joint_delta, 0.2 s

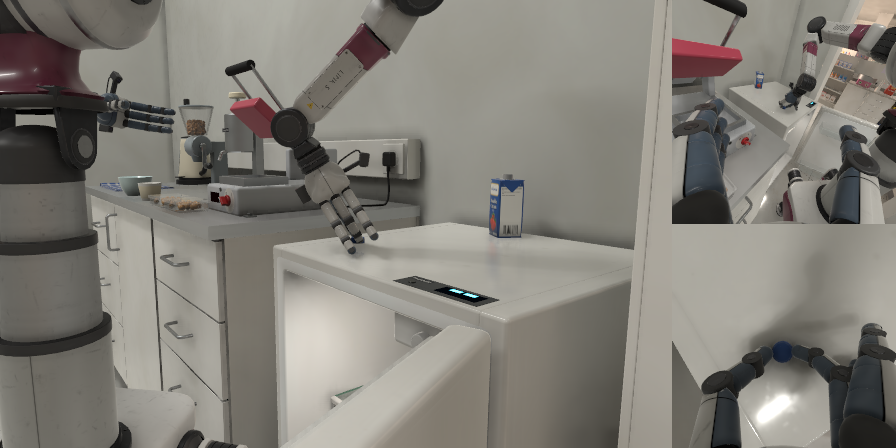R joints 100 60 26 130 40 75 73, 317 -430 878, 12 -48 -87, -97 -26 0, 21, tips 0 -22 144, 23 89 140, 0 17 146, -23 86 142. L joints 113 27 18 89 49 -76 -45, 485 85 1124, -20 -97 -10, -96 18 19, 126, tips 0 76 145, 23 -74 147, 0 -74 147, -23 -74 147. Torso joints 320. Camera -620 -552 1039, 97 17 -15, 17 -99 -1

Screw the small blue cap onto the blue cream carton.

R568540488498544503447486t500506498i500500501m500491497r500503498
